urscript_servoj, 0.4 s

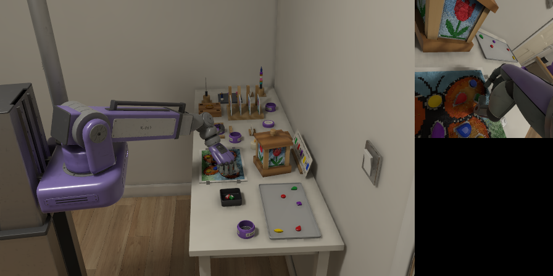R joints -39 70 45 -38 -76 104, 513 233 13, 0 0 -100, 60 -80 0, 7, tips 17 29 104, 18 67 105, 6 35 86, -8 31 78, -18 32 70. Torso joints 692. Camera 316 -1079 887, 8 88 -47, 99 -12 -4
servoj([-0.6802, 1.2262, 0.045, -0.6658, -1.3186, 1.8098])
rq_move(236)
set_thumb([0.017, 0.029, 0.104])
set_index([0.018, 0.067, 0.105])
set_middle([0.006, 0.035, 0.086])
set_ring([-0.008, 0.031, 0.078])
set_little([-0.018, 0.032, 0.070])
set_torso([0.692])

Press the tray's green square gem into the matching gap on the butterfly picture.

servoj([-0.6753, 1.2110, 0.048, -0.6708, -1.3040, 1.8163])
set_index([0.017, 0.067, 0.106])
set_middle([0.006, 0.036, 0.087])
